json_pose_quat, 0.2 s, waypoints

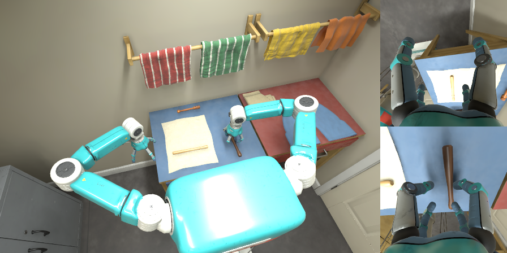R 391 -184 871, -1 0 -100, -77 -63 1, 52, tips 0 -33 123, 32 0 123, 0 33 123, -33 0 123. L 405 300 939, -1 0 -100, 82 57 -1, 126, tips 0 73 123, 73 0 123, 0 -73 123, -73 0 123. Base. Camera -127 148 1868, 55 -10 -83, -25 -97 -5
{"right": {"position": [0.391, -0.184, 0.871], "rotation": [0.003, 0.904, -0.428, -0.002], "gripper": 0.052, "thumb": [0.000, -0.033, 0.123], "index": [0.032, 0.000, 0.123], "middle": [0.000, 0.033, 0.123], "ring": [-0.033, 0.000, 0.123]}, "left": {"position": [0.405, 0.300, 0.939], "rotation": [0.005, -0.463, -0.886, 0.003], "gripper": 0.126, "thumb": [0.000, 0.073, 0.123], "index": [0.073, 0.000, 0.123], "middle": [0.000, -0.073, 0.123], "ring": [-0.073, 0.000, 0.123]}, "base": [0.000, 0.000, 0.000]}

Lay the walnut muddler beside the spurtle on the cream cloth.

{"right": {"position": [0.389, -0.203, 0.864], "rotation": [0.003, 0.928, -0.373, -0.002], "gripper": 0.051, "thumb": [0.000, -0.032, 0.123], "index": [0.033, 0.000, 0.123]}, "left": {"rotation": [0.003, -0.467, -0.884, 0.001]}, "base": [0.001, 0.000, 0.000]}
